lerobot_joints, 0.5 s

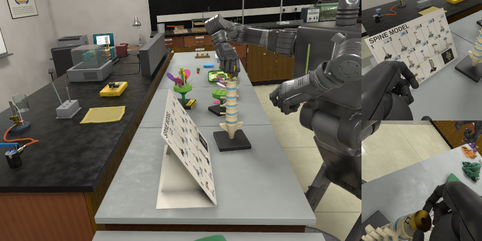R joints 96 92 -78 129 128 -78 -46, 255 -281 305, 0 0 -100, 9 100 0, 17, tips 17 24 107, 17 68 108, 7 45 63, -10 42 56, -22 42 50. L joints 93 69 -81 123 118 -57 16, 329 134 320, -36 -36 -86, -71 71 0, 31, tips 16 -15 107, 16 -78 108, 6 -44 74, -10 -40 66, -21 -39 59. Torso joints 387. Base. Camera 914 698 638, -36 -84 -40, -90 42 -7
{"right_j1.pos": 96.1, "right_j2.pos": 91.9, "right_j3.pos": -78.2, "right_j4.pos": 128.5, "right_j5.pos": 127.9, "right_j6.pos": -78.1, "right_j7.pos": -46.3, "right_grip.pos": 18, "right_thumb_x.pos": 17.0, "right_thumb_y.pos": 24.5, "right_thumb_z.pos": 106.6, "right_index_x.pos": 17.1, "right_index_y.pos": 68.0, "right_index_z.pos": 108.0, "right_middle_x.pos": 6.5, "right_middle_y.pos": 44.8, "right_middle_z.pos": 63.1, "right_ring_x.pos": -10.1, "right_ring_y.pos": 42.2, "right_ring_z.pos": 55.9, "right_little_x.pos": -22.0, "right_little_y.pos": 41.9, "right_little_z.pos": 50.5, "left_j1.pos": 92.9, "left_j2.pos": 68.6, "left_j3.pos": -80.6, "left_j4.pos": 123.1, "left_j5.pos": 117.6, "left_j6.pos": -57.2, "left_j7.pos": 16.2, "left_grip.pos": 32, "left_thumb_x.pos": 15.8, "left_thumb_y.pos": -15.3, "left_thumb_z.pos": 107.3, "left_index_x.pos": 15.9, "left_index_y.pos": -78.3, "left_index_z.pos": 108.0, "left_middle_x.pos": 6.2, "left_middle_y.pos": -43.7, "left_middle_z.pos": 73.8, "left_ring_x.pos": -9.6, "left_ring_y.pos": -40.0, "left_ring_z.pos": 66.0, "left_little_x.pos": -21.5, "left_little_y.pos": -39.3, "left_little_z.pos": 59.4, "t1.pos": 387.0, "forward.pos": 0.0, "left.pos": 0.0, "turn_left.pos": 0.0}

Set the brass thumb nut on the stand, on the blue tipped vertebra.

{"right_j1.pos": 95.8, "right_j2.pos": 91.9, "right_j3.pos": -78.4, "right_j4.pos": 128.7, "right_j5.pos": 127.7, "right_j6.pos": -77.8, "right_j7.pos": -46.4, "right_grip.pos": 2, "right_thumb_x.pos": 17.5, "right_thumb_y.pos": 31.5, "right_thumb_z.pos": 104.0, "right_index_x.pos": 19.1, "right_index_y.pos": 59.0, "right_index_z.pos": 104.0, "right_middle_x.pos": 6.6, "right_middle_y.pos": 44.9, "right_middle_z.pos": 63.1, "right_ring_x.pos": -10.2, "right_ring_y.pos": 42.8, "right_ring_z.pos": 55.9, "right_little_x.pos": -21.6, "right_little_y.pos": 41.9, "right_little_z.pos": 50.3, "left_j1.pos": 92.9, "left_j2.pos": 68.6, "left_j3.pos": -80.6, "left_j4.pos": 123.1, "left_j5.pos": 117.6, "left_j6.pos": -57.2, "left_j7.pos": 16.2, "left_grip.pos": 32, "left_thumb_x.pos": 15.8, "left_thumb_y.pos": -15.4, "left_thumb_z.pos": 107.3, "left_index_x.pos": 15.9, "left_index_y.pos": -78.4, "left_index_z.pos": 108.0, "left_middle_x.pos": 6.2, "left_middle_y.pos": -43.7, "left_middle_z.pos": 74.0, "left_ring_x.pos": -9.7, "left_ring_y.pos": -39.9, "left_ring_z.pos": 66.1, "left_little_x.pos": -20.9, "left_little_y.pos": -39.3, "left_little_z.pos": 58.7, "t1.pos": 387.0, "forward.pos": -0.1, "left.pos": 0.0, "turn_left.pos": 0.0}
